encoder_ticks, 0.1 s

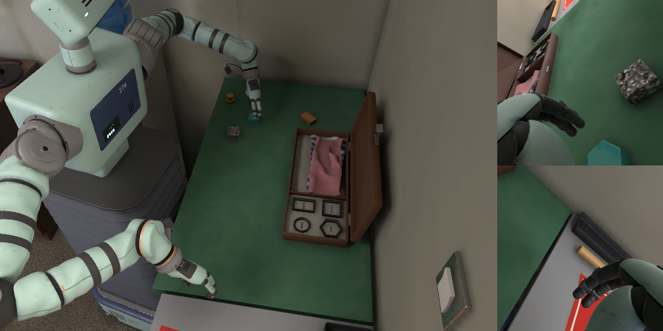R joints 50 80 -66 134 54 -77 104, 413 -258 122, 0 0 -100, 100 -3 0, 44, tips 13 11 104, 18 68 105, 3 68 105. L joints -28 67 14 104 121 -65 -50, 280 463 52, 1 0 -100, -62 78 0, 62, tips 12 -2 105, 18 -77 106, 4 -77 105. Torso joints 270. Base. Camera 689 -607 1025, -25 62 -75, 93 36 -2
2613,2956,1299,3567,2662,1171,3232,44,13,11,104,18,68,105,3,68,105,1726,2806,2203,3232,3424,1304,1481,62,12,-2,105,18,-77,106,4,-77,105,270,0,0,2048

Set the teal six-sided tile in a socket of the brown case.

2613,2956,1299,3566,2662,1172,3232,44,13,11,104,18,68,105,3,68,105,1727,2805,2200,3227,3423,1302,1477,62,12,-2,105,18,-77,106,4,-77,105,270,0,0,2048
